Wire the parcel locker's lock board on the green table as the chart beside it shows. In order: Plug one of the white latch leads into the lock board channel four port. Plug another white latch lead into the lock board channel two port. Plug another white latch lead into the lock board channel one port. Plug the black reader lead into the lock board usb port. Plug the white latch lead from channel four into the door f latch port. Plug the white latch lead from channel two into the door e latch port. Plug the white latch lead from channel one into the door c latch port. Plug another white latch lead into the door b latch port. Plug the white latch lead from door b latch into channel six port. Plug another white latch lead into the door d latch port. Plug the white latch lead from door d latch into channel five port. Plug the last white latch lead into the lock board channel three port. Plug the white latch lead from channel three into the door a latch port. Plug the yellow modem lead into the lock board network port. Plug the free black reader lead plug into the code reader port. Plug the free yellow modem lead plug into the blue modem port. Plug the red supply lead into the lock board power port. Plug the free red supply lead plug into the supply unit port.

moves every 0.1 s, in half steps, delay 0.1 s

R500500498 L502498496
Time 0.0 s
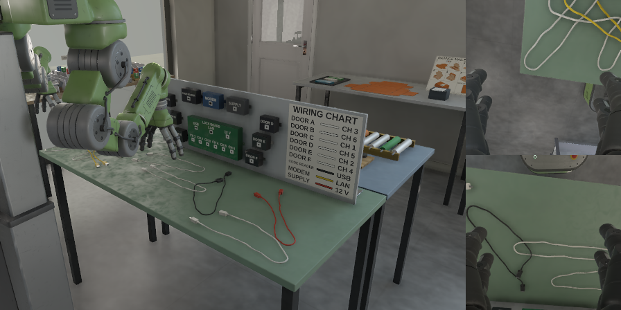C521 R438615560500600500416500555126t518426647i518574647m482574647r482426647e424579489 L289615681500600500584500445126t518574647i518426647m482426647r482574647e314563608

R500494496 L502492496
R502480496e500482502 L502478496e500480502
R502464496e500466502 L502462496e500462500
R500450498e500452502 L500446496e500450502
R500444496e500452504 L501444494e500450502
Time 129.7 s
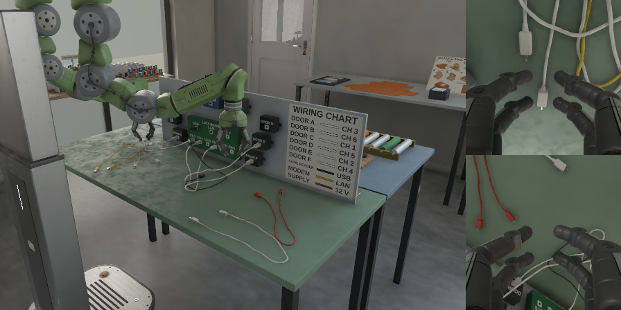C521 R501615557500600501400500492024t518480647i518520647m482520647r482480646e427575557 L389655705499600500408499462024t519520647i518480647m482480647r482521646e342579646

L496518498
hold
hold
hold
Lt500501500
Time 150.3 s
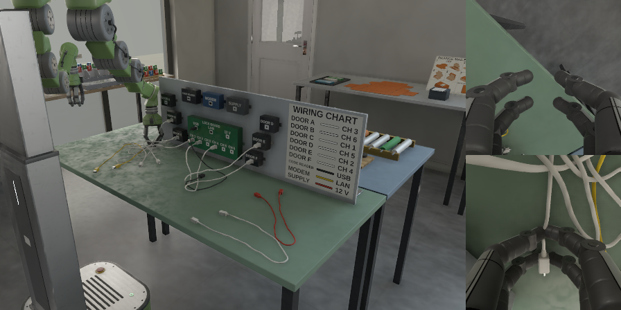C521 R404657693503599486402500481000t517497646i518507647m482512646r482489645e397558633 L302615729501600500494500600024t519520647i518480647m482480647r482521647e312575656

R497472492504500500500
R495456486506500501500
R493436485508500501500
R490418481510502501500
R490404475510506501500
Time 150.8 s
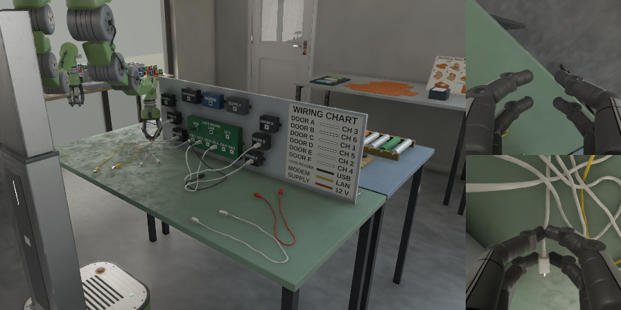C521 R403647691502600491402501481000t517497646i518507647m482512646r482489645e396564623 L302615729501600500494500600024t519520647i518480647m482480647r482521647e312575656

R491402463510508503500
R500412450508512503500
R522434432506516501500
R543454418504518502500
R556468413500522500500e512512427
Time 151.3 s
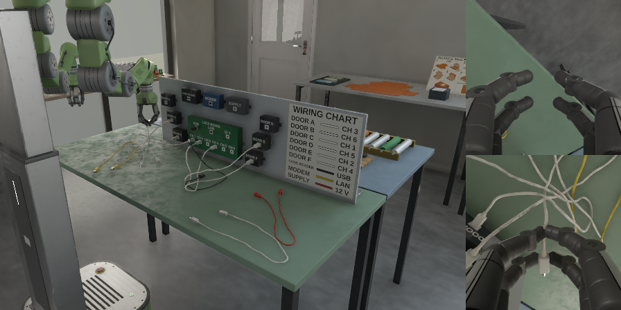C521 R404626679501600500400501491000t517497646i518507647m482512646r482489645e395566604 L302615729501600500494500600024t519520647i518480647m482480647r482521647e312575656

R563474414498526500500
R567482416498528500500
R569488418498528500500
R573492419498528500500
R575498423498528500500
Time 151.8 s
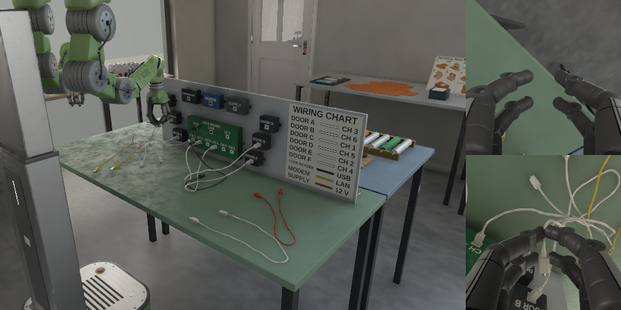C521 R422620656500600501401500516000t517497646i518507647m482512646r482489645e397568583 L302615729501600500494500600024t519520647i518480647m482480647r482521647e312575656

R578504427498528500500
R578508429498526500500
R580510431498526498500
R580514431498528498500
R580516431500528498500
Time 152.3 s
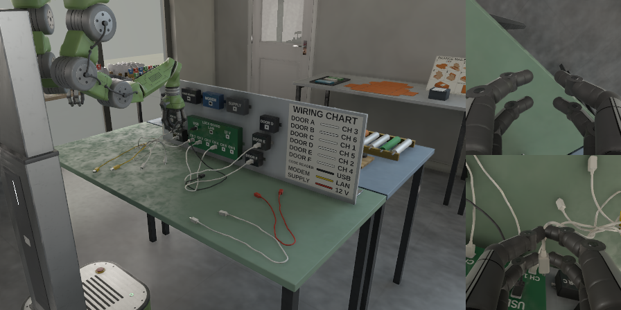C521 R440622640500600500407500537000t517497646i518507647m482512646r482489646e398569576 L302615729501600500494500600024t519520647i518480647m482480647r482521647e312575656

R576518431500526498500
R576520431500524498500
R576520431500524498500
R576524429500522498500
R578524431500518498500
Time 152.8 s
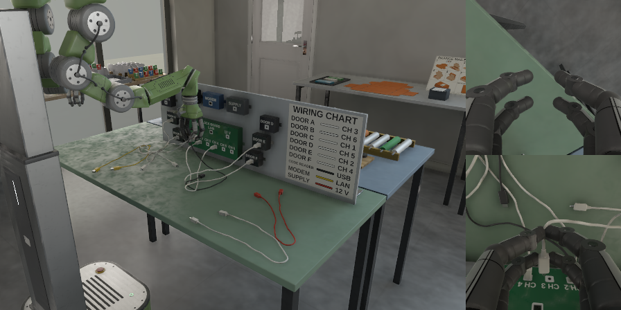C521 R460627623500600501418500557000t517497646i518507647m482512646r482489645e401571573 L302615729501600500494500600024t519520647i518480647m482480647r482521647e312575656

R578528433500512498500e530518501 Le500498500
R579532443500510498500e539518505 Le500496500
R579540463
R575542487500504498500
R562538517
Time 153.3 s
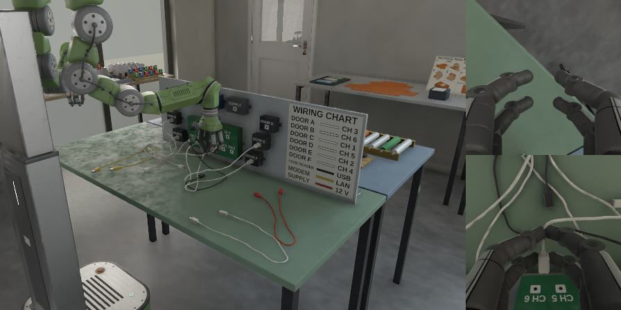C521 R481636609500600501424499565000t517497646i518507647m482512646r482489646e410574574 L302615729501600500494500600024t519520647i518480647m482480647r482521647e312574656

R543528532502500496500
R527514534
R516504523
hold
hold
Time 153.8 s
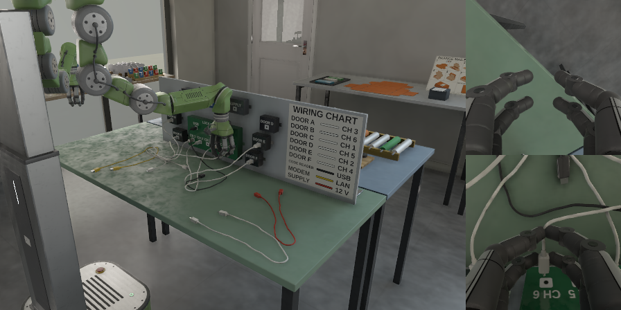C521 R490641616501600501424500565000t517497646i518507647m482512646r482489645e421574579 L302615729501600500494500600024t519520647i518480647m482480647r482521647e312574656

hold
hold
R500500500
hold
hold
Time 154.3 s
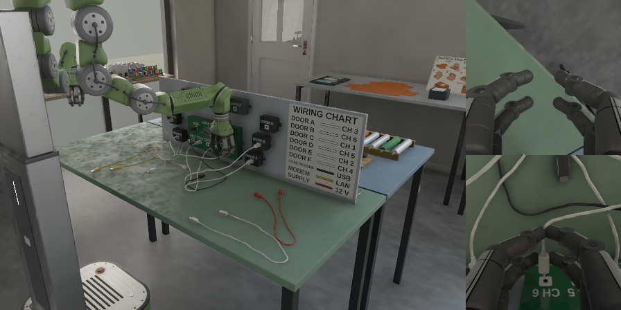C521 R490641616502600501424500565000t517497646i518507647m482512646r482489645e420574579 L302615729501600500494500600024t519520647i518480647m482480647r482521647e312574656

R500502504e507486505
R503504508e511486509
R507502509
R507502507
R507498507
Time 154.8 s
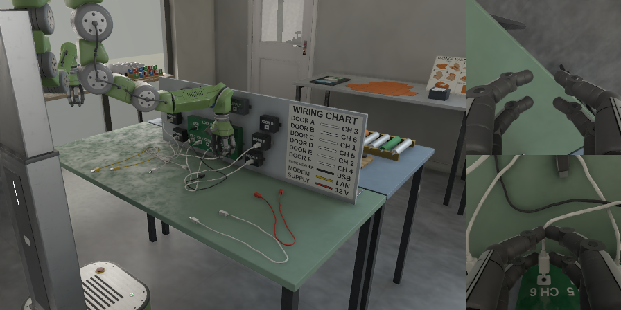C521 R491642618501600501424500565000t517497646i518507647m482512646r482489645e422572581 L302615729501600500494500600024t519520647i518480647m482480647r482521647e312574656

R505496506
R504494504
R504494504
hold
hold
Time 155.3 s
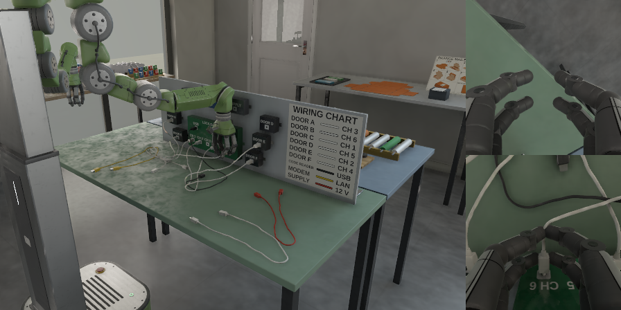C521 R492642619501600501424500565000t517497646i518507647m482512646r482489646e424572582 L302615729501600500494500600024t519520647i518480647m482480647r482521647e312574656

hold
hold
hold
hold
hold
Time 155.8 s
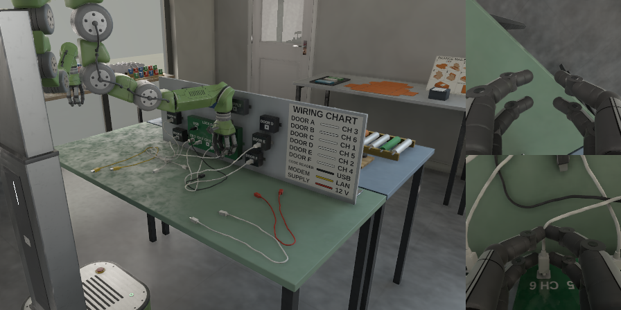C521 R492642619501600501424500565000t517497646i518507647m482512646r482489646e424571582 L302615729501600500494500600024t519520647i518480647m482480647r482521647e312574656

R504496504504500498500
R507494505
R509494507504502498500
R511494511504502496500
R511494513506500495500
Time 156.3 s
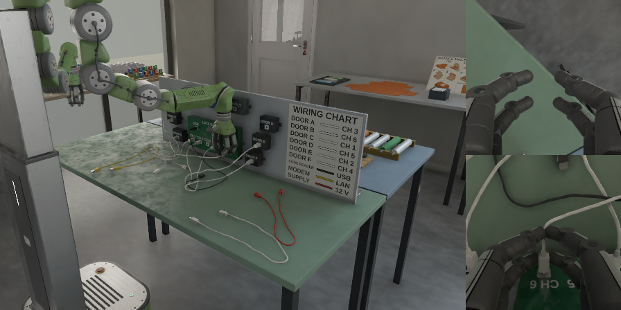C521 R492642620502600503425500566000t517497646i518507647m482512646r482489646e424572582 L302615729501600500494500600024t519520647i518480647m482480647r482521647e312574656

R511494513
R513494513506500495500
R515494515
R511494511504500496500
hold
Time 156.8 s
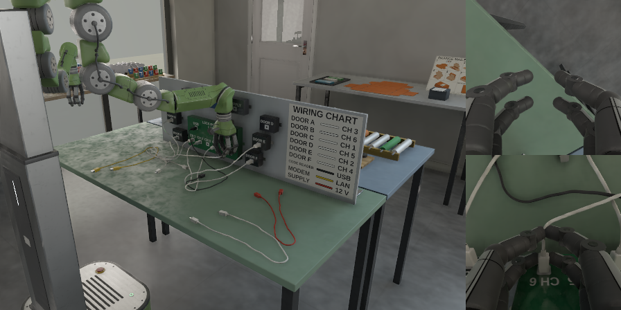C521 R493642620504600504424500566000t517497646i518507647m482511646r482488646e424572582 L302615729501600500494500600024t519520647i518480647m482480647r482521647e312574656

hold
R511490511
hold
hold
hold
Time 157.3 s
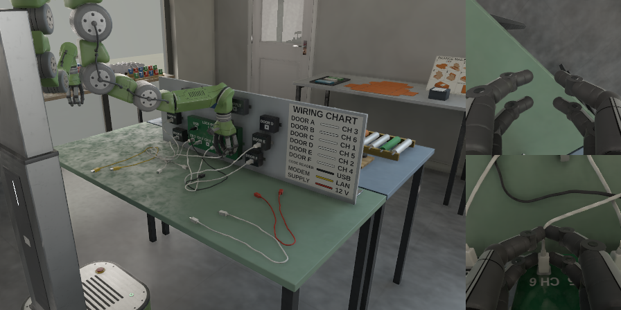C521 R493642620504600504424500565000t517497646i518507647m482511646r482488646e424572582 L302615729501600500494500600024t519520647i518480647m482480647r482521647e312574656

hold
R509492511
R509494511
R511496511
Rm500456467
R509494511
R511490511
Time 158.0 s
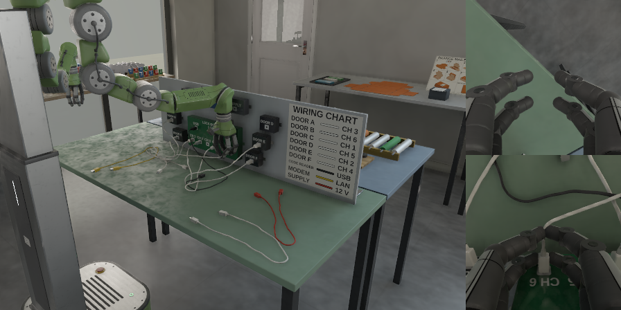C521 R493642620504600505424500565000t517497646i518507647m482511646r482488646e424572582 L302615729501600500494500600024t519520647i518480647m482480647r482521647e312574656

R511488511
R511486511
hold
R509490511
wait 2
R507492505
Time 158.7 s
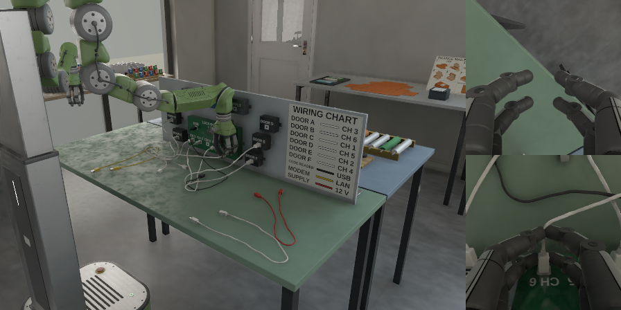C521 R493642620504600504424500566000t517497646i518507647m482511646r482488646e424572582 L302615729501600500494500600024t519520647i518480647m482480647r482521647e312574656

R502494502
R500494498
R498496498
R498496498
hold
